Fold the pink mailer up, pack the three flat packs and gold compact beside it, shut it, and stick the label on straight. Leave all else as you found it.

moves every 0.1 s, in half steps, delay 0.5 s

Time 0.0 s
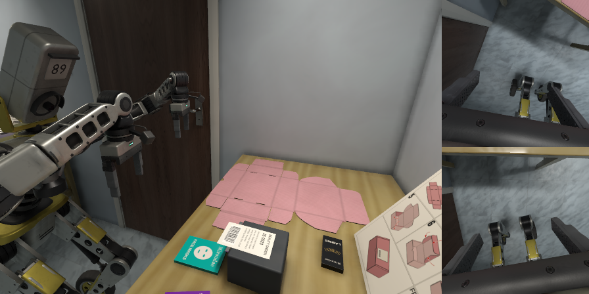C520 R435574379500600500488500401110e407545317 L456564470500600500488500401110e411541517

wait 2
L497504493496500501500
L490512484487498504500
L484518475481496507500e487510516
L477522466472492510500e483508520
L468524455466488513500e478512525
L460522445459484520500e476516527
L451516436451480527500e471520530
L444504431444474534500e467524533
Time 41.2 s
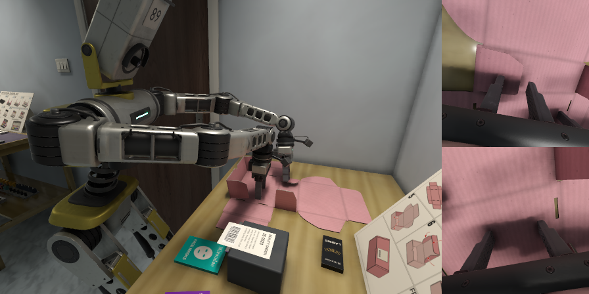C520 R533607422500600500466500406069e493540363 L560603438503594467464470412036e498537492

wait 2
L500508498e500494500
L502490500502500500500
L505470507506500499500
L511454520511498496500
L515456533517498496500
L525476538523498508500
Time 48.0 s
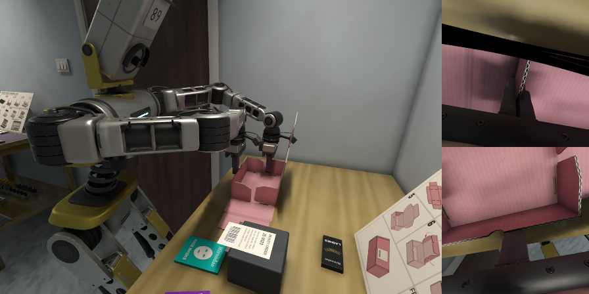C520 R511593435500600500467500406000e493532365 L547602459499600500466500406002e493527501

R462486405515500496500e484488376 L500518502478500511500
R464488404515500496500e473496372 L500518502480500511500
R470488402513500496500e462498379 L498516500488500510500
R474486401512500498500 L498516500
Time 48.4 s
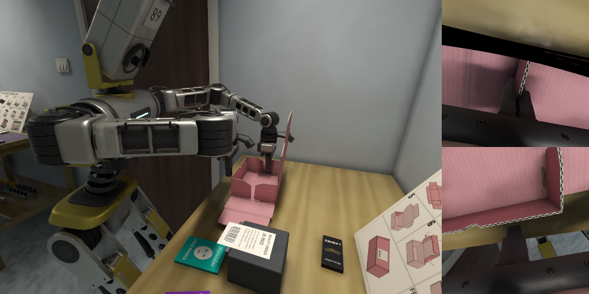C520 R503593428502600505467505406000e495532354 L547603459503600492466493406002e490528505

R477486399512500498500 L498516498499500504500
R481488400512500498500
R485488399510500498500
R495492402511500496500
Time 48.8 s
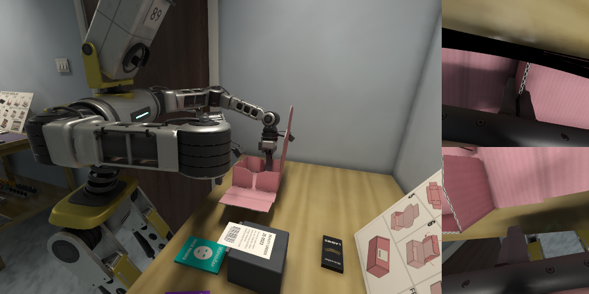C520 R495590408506599516468517407000e492530328 L547603460498597476466477409002e488531508

R530504424513500496500
R568518450510500498500
R593526476508500499500
R594528494506500499500
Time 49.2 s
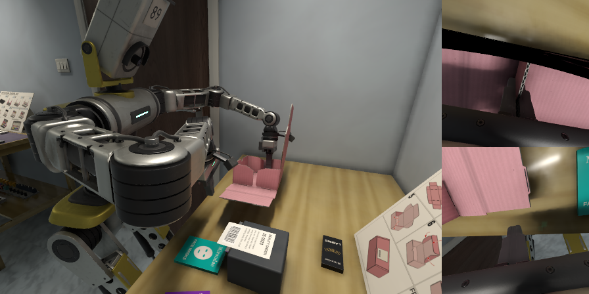C520 R490587387509596526468527409000e478530301 L547603460497597474466475409002e488531508

R561520501
R524508502500500498500
L496516499
hold
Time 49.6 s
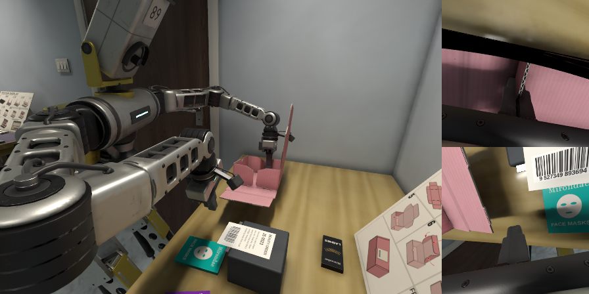C520 R495587370512593534469536412000e461532286 L547603460497597474467475409002e488531508

R503504505502500500500
R510514526509500497500e511506508
R519524551517500494500e520516515
R526516567517500493500
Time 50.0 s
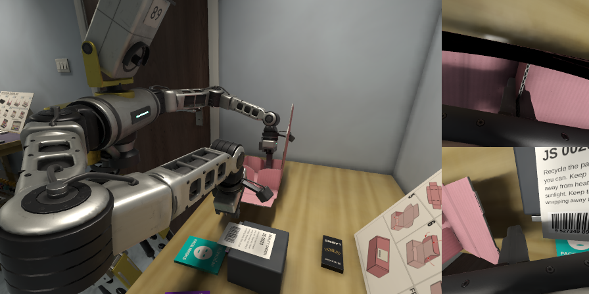C520 R508591370513592537470539413000e464535288 L547603460497597474466475409002e488531508

R527500573515500494500
R526490569513500496500
R521490560510500498500 L496516499503500505500
R514504539511500496500 L494516497512500502500
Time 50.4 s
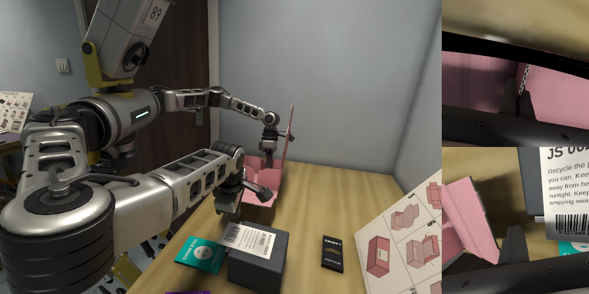C520 R509592372514591540470542414000e465536289 L547603460498597474466475409002e488532508

R507518517513500496516 L495516495522500499500
R505526507510500498500 L491516491527502498500e517486478
R507526509502500498525 L491516491524504500500e515484478
R506514513496500499500 L491516495518504501500e515492480
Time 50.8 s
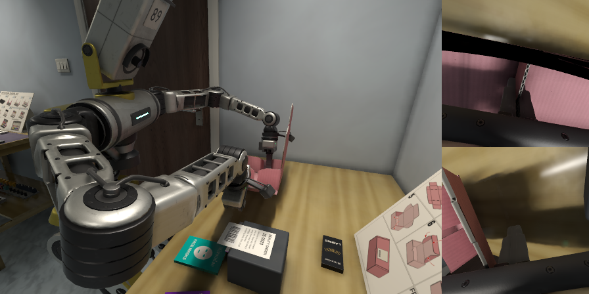C520 R514593386517585550472553420000e472539295 L548603460498597474467475409002e488532508

R506502517493502503510 L493516495512502502500e510498485
R511490524491500503500 L492516497
R514486528491500503500
R514478530498500500500 L492516497503504507500
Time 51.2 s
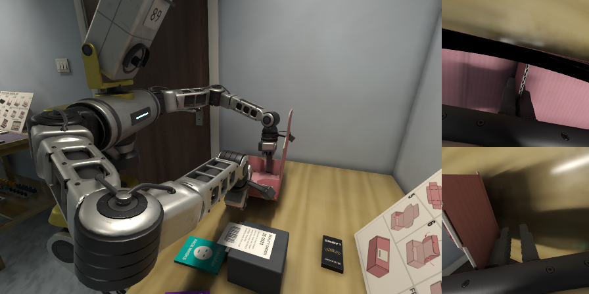C520 R516595391519580557474560424015e473542296 L548603460503599489468491406002e490529506

R512470530506500499500
R513468534510500498500
R514474539509500497500
R516488539500500498500
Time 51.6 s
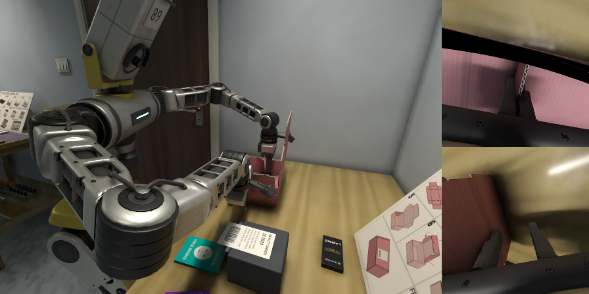C520 R517596395518583553473556422044e477542301 L548603459506600498468500405002e491527504

R518498539494500501500
R514502528
R510502514498502500500
R509502505
